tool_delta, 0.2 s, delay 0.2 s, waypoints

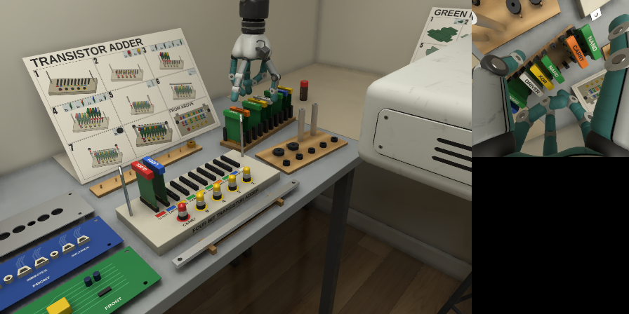R 28 320 902, -5 100 -6, -76 0 65, 61, tips 0 -74 147, 111 -36 130, 12 16 146, -12 16 147, 16 5 117. Base. Camera 441, -2 50 86, 100 4 0

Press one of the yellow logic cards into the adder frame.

R497501514500500500499t500499500i501500499m500500500r500500500l500500499 B499500500
